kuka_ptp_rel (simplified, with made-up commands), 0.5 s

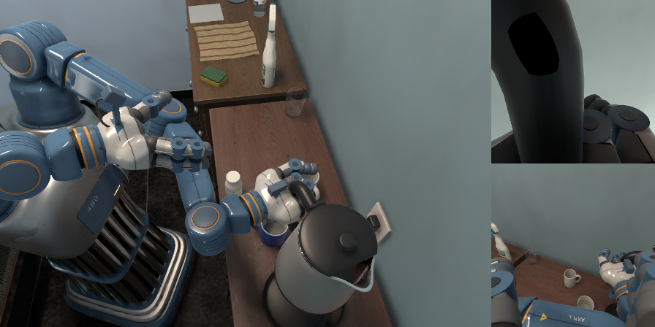R joints -11 6 -1 134 -56 -33 111, 471 -15 513, 68 69 -23, 71 -70 0, 115, tips 0 -72 116, 15 70 117, -15 70 117. L joints 3 109 93 59 150 99 -12, 704 29 379, 74 67 -1, -67 74 4, 0, tips 0 20 119, 16 10 59, -15 9 57. Torso joints 319. Camera 660 -314 899, -14 55 -82, 97 25 0

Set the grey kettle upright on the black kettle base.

R: PTP_REL {A1 -0.05, A2 -0.31, A3 0.09, A4 -0.35, A5 -0.66, A6 0.45, A7 0.91}
L: PTP_REL {A1 -0.16, A2 -0.16, A3 0.18, A4 -0.07, A5 0.04, A6 -0.02, A7 -0.21}
L: GRIP(12.5)
SET_torso({t1 -21.5})
